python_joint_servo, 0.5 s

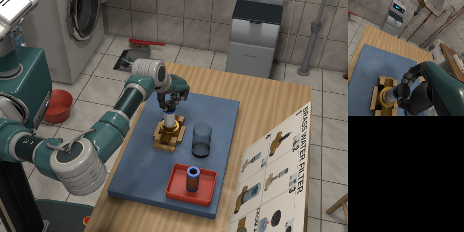R joints 109 29 -91 105 -85 57 -160, 490 92 169, 0 1 -100, 51 86 1, 30, tips 15 23 124, 24 68 125, 6 68 125, -10 40 60, -21 40 54. Torso joints 604. Camera 628 -849 1061, -9 70 -70, 99 15 1
arm.servo_j([1.895, 0.501, -1.597, 1.830, -1.476, 1.001, -2.787])
arm.gripper.move(0.030)
arm.move_thumb(0.015, 0.023, 0.124)
arm.move_index(0.024, 0.068, 0.125)
arm.move_middle(0.006, 0.068, 0.125)
arm.move_ring(-0.010, 0.040, 0.060)
arm.move_little(-0.021, 0.040, 0.054)
torso.move(0.604)

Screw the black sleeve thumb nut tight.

arm.servo_j([2.020, 0.424, -1.700, 1.922, -1.727, 1.133, -2.065])
arm.gripper.move(0.015)
arm.move_thumb(0.017, 0.035, 0.121)
arm.move_index(0.023, 0.062, 0.124)
arm.move_middle(0.006, 0.062, 0.123)
arm.move_ring(-0.010, 0.041, 0.056)
arm.move_little(-0.021, 0.040, 0.052)
